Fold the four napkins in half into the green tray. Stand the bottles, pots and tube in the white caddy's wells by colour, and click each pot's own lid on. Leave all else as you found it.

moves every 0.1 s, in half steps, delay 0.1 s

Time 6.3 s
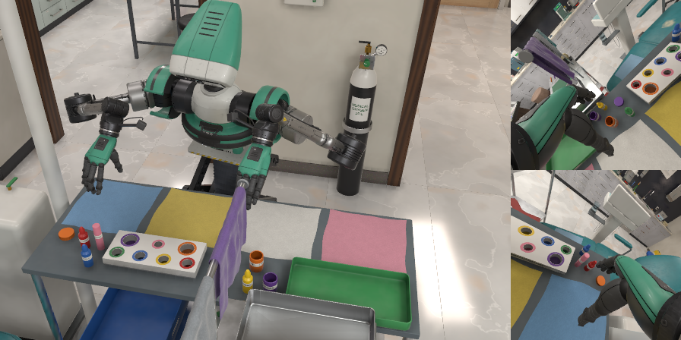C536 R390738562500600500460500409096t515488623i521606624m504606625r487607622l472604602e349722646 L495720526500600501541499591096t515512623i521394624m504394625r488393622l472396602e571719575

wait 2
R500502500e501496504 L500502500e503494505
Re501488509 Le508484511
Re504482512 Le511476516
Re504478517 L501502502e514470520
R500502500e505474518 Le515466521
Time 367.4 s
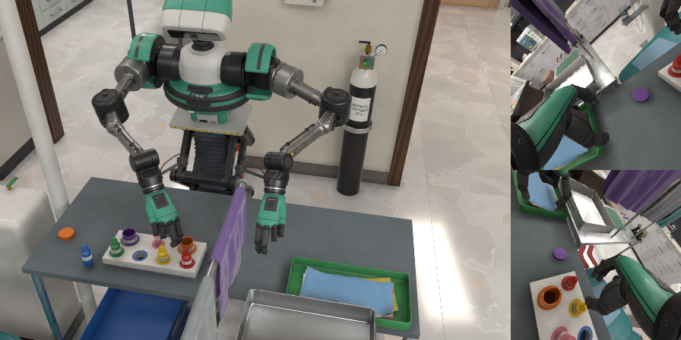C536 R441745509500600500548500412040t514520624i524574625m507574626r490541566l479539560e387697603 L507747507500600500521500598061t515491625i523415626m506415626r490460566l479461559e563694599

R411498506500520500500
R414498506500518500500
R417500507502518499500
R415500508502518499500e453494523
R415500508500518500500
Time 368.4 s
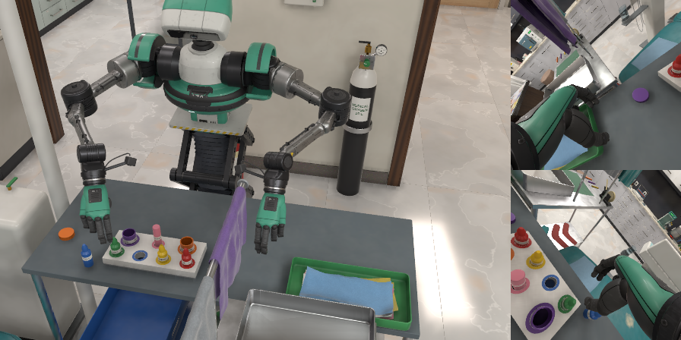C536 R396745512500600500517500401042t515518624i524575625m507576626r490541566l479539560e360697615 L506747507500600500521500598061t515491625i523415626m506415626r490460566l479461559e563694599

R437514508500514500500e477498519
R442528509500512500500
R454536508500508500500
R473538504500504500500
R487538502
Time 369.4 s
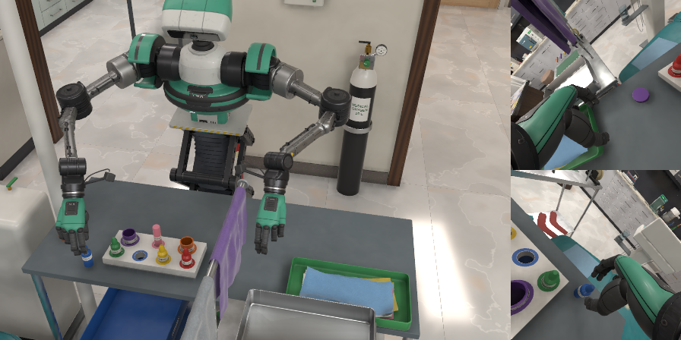C536 R379759515500600500506500400042t515518624i524575625m507576626r490541566l479539560e355702620 L507747507500600500521500598061t515491625i523415626m506415626r490460566l479461559e563695599

hold
R500504500
R500510500
R500520500
R500526500
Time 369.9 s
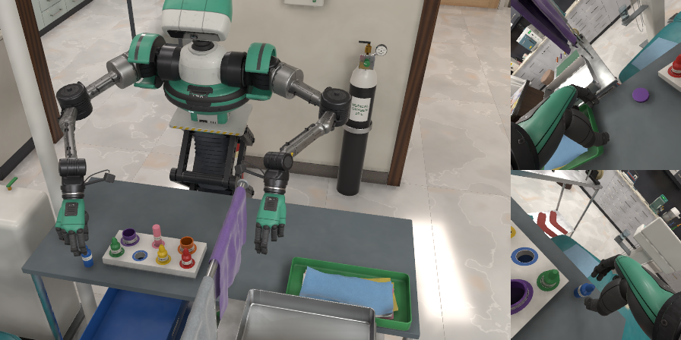C536 R379760515500600500506500400042t515518624i524575625m507576626r490541566l479539560e355702620 L507747507500600500521500598061t515491625i523415626m506415626r490460566l479461559e563695599

R500528500
R500528500
R501524502
R501514502
R500506500
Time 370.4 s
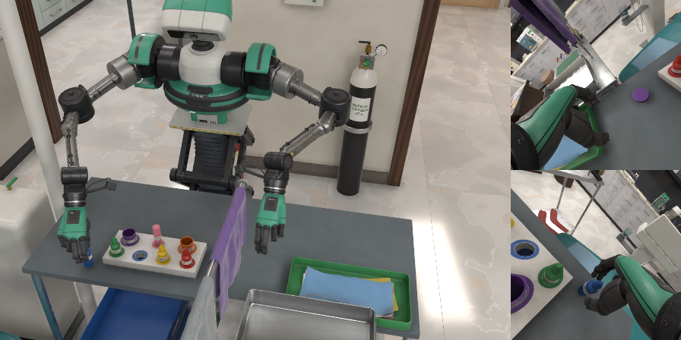C536 R379767515500600500506500400042t515518624i524575625m507576626r490541566l479539560e356705620 L506747507500600500521500598061t515491625i523415626m506415626r490460566l479461559e563695599

R500502500
hold
Rt500503500i500497500m499497500
Rt500505500i500495500m499494500
Rt500505500i500495500
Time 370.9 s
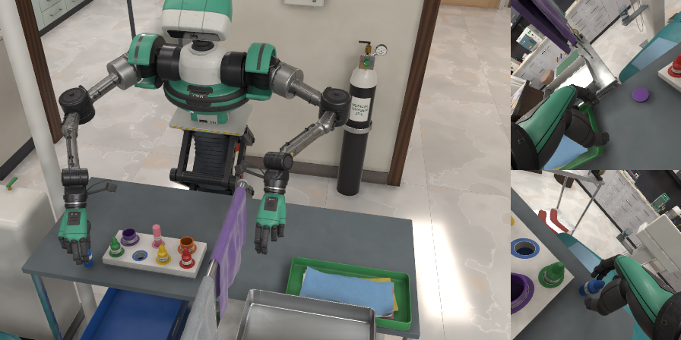C536 R379768515500600500506500400039t515520624i524573625m506574626r490541566l479539560e356706620 L507747507500600500521500598061t515491625i523415626m506415626r490460566l479461559e563695599

Rt500504500i500495500m500494500
Rt500504500i500495500m500494500
Rt499504500i500495500m500494500
Rt499504500i500495500m500494500
Rt500504500i500494500m500494500
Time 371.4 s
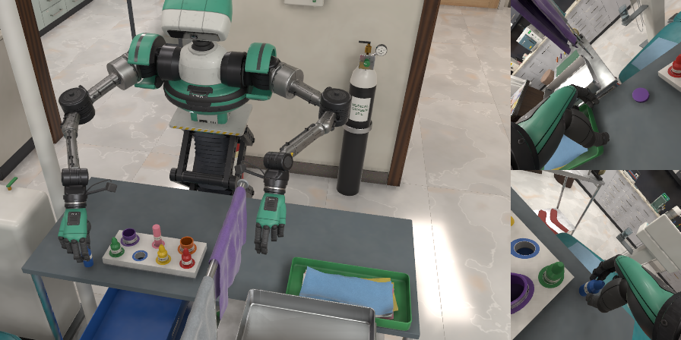C536 R379768515500600500506500400025t515526624i524566626m506565626r490541566l479539560e356706620 L506747507500600500521500598061t515491625i523415626m506415626r490460566l479461559e563695599

Rt500503499i500498499m500498499
Rt501509498i499497499m500497498r500500498l500501498
Rt502515496i499495498m500495497r500500497l501500497
Rt502515496i499494498m500494497r500500497l501501497
Rt501515496i499492498m500492497r500500497l501501497
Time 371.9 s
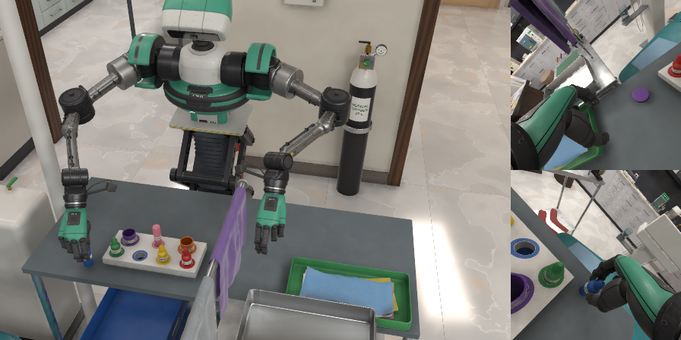C536 R379768515500600500506500400021t515528624i524564625m506563625r490541564l479539557e356706620 L506747507500600500521500598061t515491625i523415626m506415626r490460566l479461559e563695599

Rr500500497
Rr500500497l500500498
Rr500500497l500500498
hold
Rr500501497l500501498
hold
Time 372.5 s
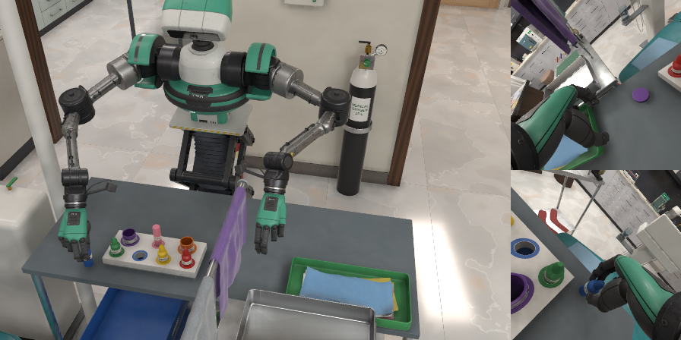C536 R379768515500600500506500400021t515528624i524564626m506563625r490540559l479540553e356706620 L506747507500600500521500598061t515491625i523415626m506415626r490460566l479461559e563695599

R500496500
R500488500r499501499l500501499
R501476502
R501466502
R500460500e494478499
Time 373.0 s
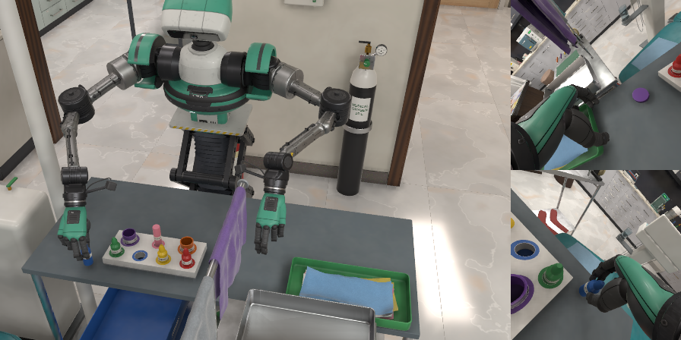C536 R379765515500600500506500400021t515528624i524564626m506563625r490542557l478542551e356705620 L506747507500600500521500598061t515491625i523415626m506415626r490460566l479461559e563695599

R500456500
R503452500
R507448503
R510444500
R519448499
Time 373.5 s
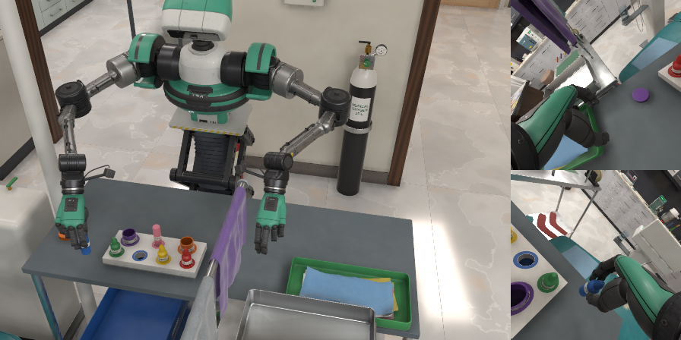C536 R379755515500600500506500400021t515528624i524564626m506563625r490542556l478542551e354699621 L507747507500600500521500598061t515491625i523415626m506415626r490460566l479461559e563694599

R527456500
R543466502
R557472501
R567478502500498500500e517484483
R570486502500496500500
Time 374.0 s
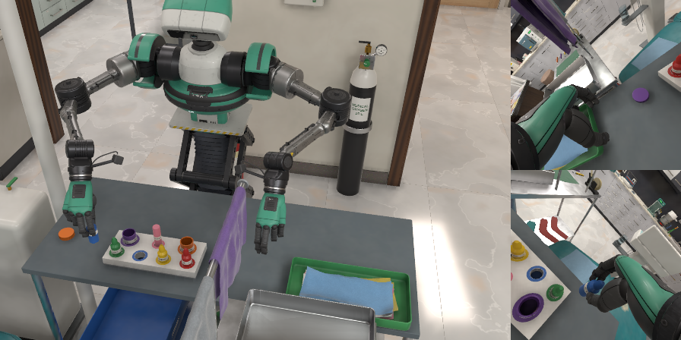C536 R388743515500600500506500400021t515528624i524564626m506563625r490542556l478542551e356696619 L506747507500600500521500598061t515491625i523415626m506415626r490460566l479461559e563694599

R569498505
R571508507500498500500
R563516507500498500500
R559518505
R549522504500498500500
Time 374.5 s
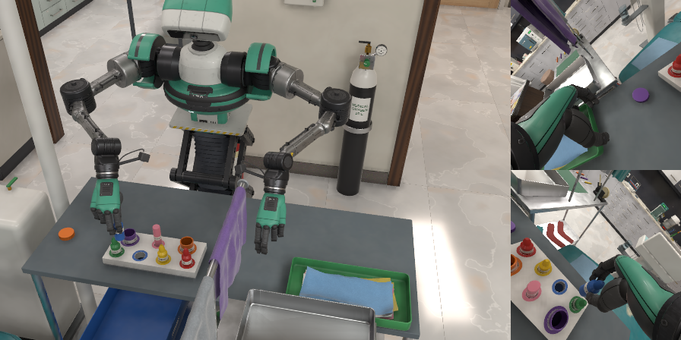C536 R405743516500600500508500400021t515528624i524564626m506563625r490542556l478542551e361695614 L506747507500600500521500598061t515491625i523415626m506415626r490460566l479461559e563694599

R538526502
R528536502
R519542499e514512492
R512542499e509510496
R504538499
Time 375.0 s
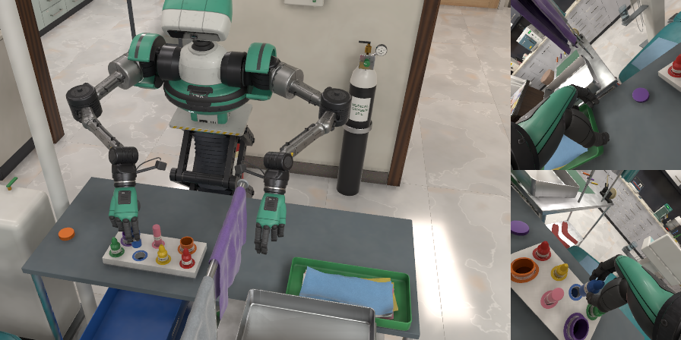C536 R416750517500600500509500400021t515528624i524564626m506563625r490542556l478542551e366698612 L507747507500600500521500598061t515491625i523415626m506415626r490460566l479461559e563694599

R501534502
R498526501
R498514501
R500506500
hold
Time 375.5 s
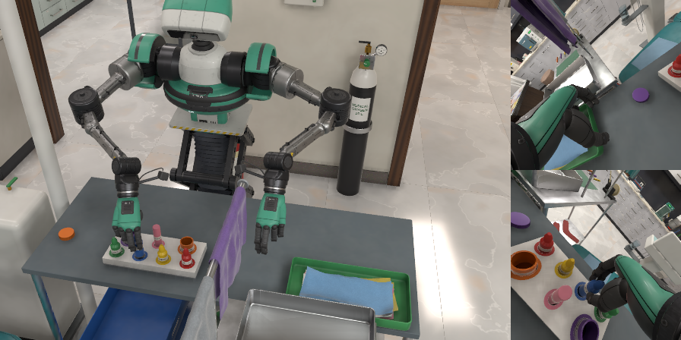C536 R417759517500600500509500400021t515528624i524564626m506563625r490542556l478542551e367701612 L506747507500600500521500598061t515491625i523415626m506415626r490460566l479461559e563694599

hold
R500498500502500499500
R499500498500500497500
R500502500500500497500
R500504500
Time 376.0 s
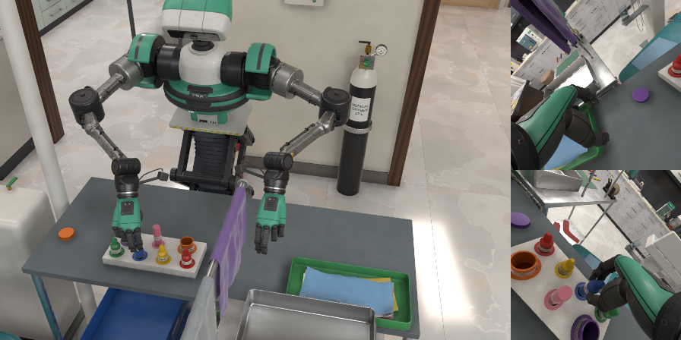C536 R417760516501600500509500400021t515528624i524564626m506563625r490542556l478542551e367702611 L507747507500600500521500598061t515491625i523415626m506415626r490460566l479461559e563694599

R500504500
R500504500
R498504501
R498504501
R500504500
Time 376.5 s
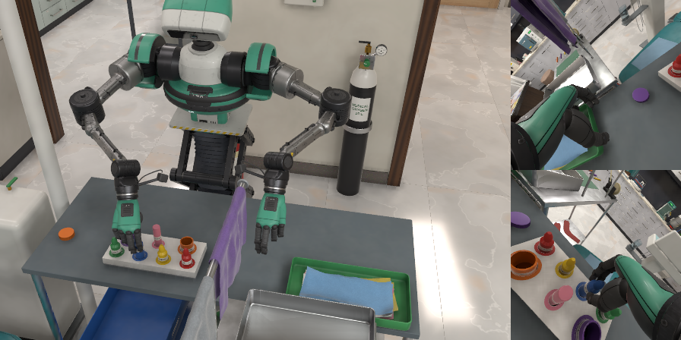C536 R417761516501600500509500400021t515528624i524564626m506563625r490542556l478542551e367702612 L507747507500600500521500598061t515491625i523415626m506415626r490460566l479461559e563694599

R500504500
hold
hold
hold
R501506502
R501514502
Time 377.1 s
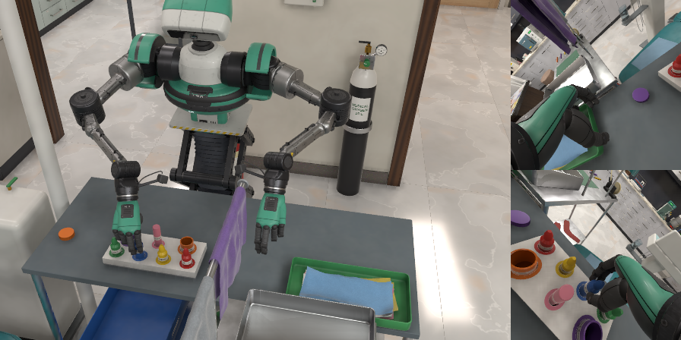C536 R417762516501600500509500400021t515528624i524564626m506563625r490542556l478542551e367703612 L507747507500600500521500598061t515491625i523415626m506415626r490460566l479461559e563694599

R500516500
R500514500
R500512500
R500510500
hold
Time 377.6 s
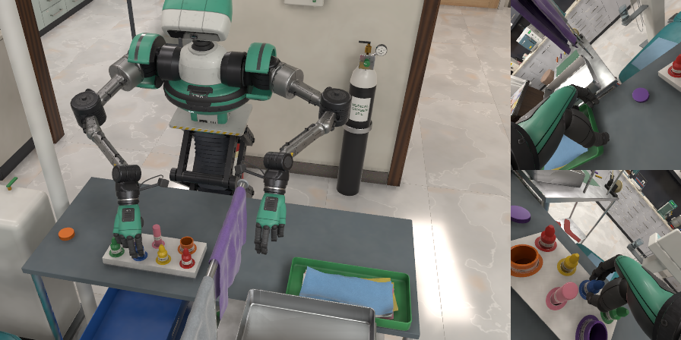C536 R417765516501600501509500400021t515528624i524564626m506563625r490542556l478542551e368705612 L507747507500600500521500598061t515491625i523415626m506415626r490460566l479461559e563694599

R498502501
R498504501
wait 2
Rt500508498i499496499m500497499
Rt500499500i500499500m500499500
Ri500501500m500501500
Rt500499500i500502500m500502500
Rt500499500i500503500m500503500
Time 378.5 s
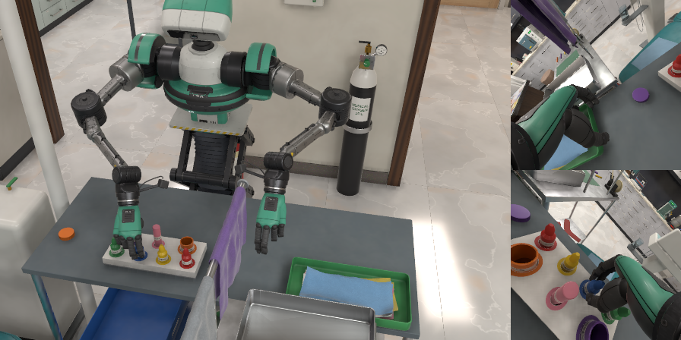C536 R417767516501600500509500400024t515526624i524565626m506564626r490542556l478542551e368705612 L507747507500600500521500598061t515491625i523415626m506415626r490460566l479461559e563694599

Rt500498500i500503500m500503500
Rt500495500i500506500m500506500r500498502l501498502
Rt500497500i500504500r500498506l500499503
Rt500499500l500498506
hold
